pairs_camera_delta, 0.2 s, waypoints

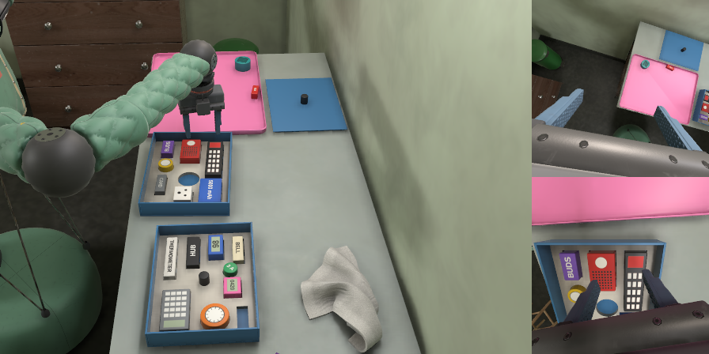R -163 -120 1504, -2 76 65, 97 -15 20, 66. L -337 -798 1689, 41 65 63, 14 64 -75, 110. Base. Camera 966, 2 -76 -65

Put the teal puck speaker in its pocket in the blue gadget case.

R: position x=+12 y=-40 z=+48 rotation rx=+0.2 ry=-3.3 rz=-2.8 | L: position x=+0 y=+0 z=+1 | base forward=+0 left=+0 turn_left=+0.0
